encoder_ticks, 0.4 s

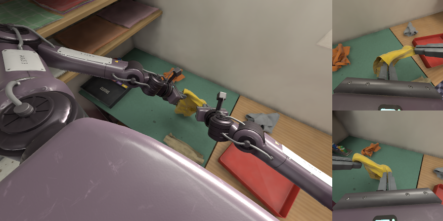R joints 55 30 -86 115 -22 -60 -89, 478 77 262, 67 39 -63, 50 -87 -1, 3. L joints 84 79 -114 128 -18 -22 -94, 476 193 258, 60 -37 -71, -52 -86 1, 3. Torso joints 882. Base. Head 35 59. Camera 111 41 777, 41 29 -86, 57 -82 0
2677,2390,1070,3352,1795,1370,1033,3,3008,2948,754,3501,1838,1793,981,3,882,0,0,2048,2444,2724

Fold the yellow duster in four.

2671,2390,1071,3347,1786,1363,1031,3,3004,2949,754,3495,1846,1787,982,4,928,0,0,2048,2444,2724
